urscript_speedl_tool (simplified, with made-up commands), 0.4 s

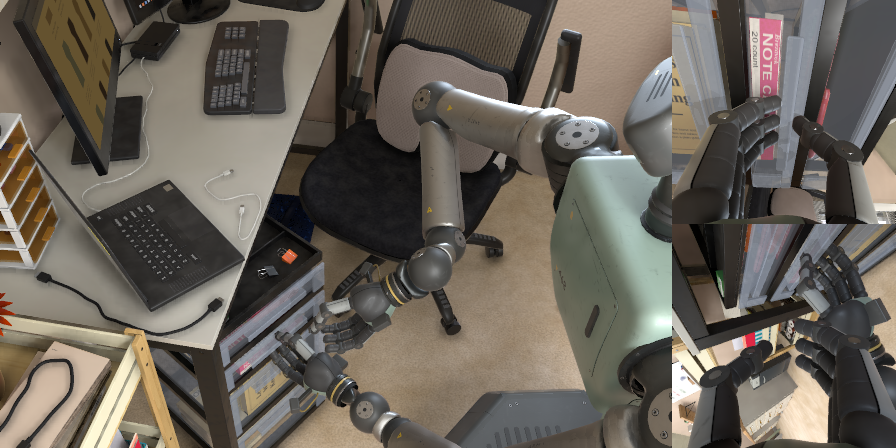R -17 1058 789, -80 59 -15, 58 81 10, 24, tips 0 -22 145, 23 20 147, 0 20 146, -23 20 146. L -104 1186 856, -74 -1 67, 0 -100 -1, 11, tips 0 18 145, 23 -11 147, 0 -11 147, -23 -12 147. Camera 1614, 0 70 71, 100 0 0

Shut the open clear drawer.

right: speedl(in_tool([0.000, 0.000, 0.000, 0.00, 0.00, 0.00]), a=5)
right: rq_move(205)
right: set_thumb([0.000, 0.000, 0.000])
right: set_index([0.000, 0.000, 0.000])
right: set_middle([0.000, 0.000, 0.000])
right: set_ring([0.000, 0.000, 0.000])
left: speedl(in_tool([0.000, 0.000, 0.000, 0.00, 0.00, 0.00]), a=5)
left: rq_move(255)
left: set_thumb([0.000, -0.061, -0.030])
left: set_index([0.000, 0.034, -0.013])
left: set_middle([0.000, 0.029, -0.015])
left: set_ring([0.000, 0.035, -0.012])
